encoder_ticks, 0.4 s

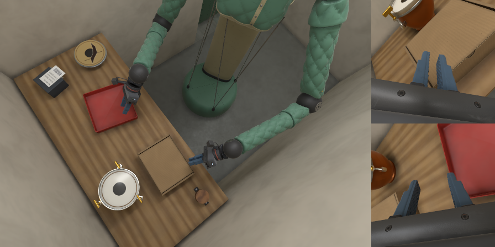R joints 5 20 -5 116 4 -79 -115, 737 -358 975, 64 -16 -75, -65 -63 -43, 46. L joints 27 30 -42 95 59 -36 113, 840 56 960, 56 -69 -46, -75 -18 -64, 14. Torso joints 890. Base. Camera 986 -14 2002, -29 -3 -96, -40 91 9
2103,2273,1993,3364,2094,1144,742,46,2360,2390,1574,3133,2718,1633,3331,14,890,0,0,2048

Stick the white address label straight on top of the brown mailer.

2056,2300,2128,3364,2227,1161,753,46,2448,2346,1565,3015,2884,1505,3341,14,889,0,0,2048
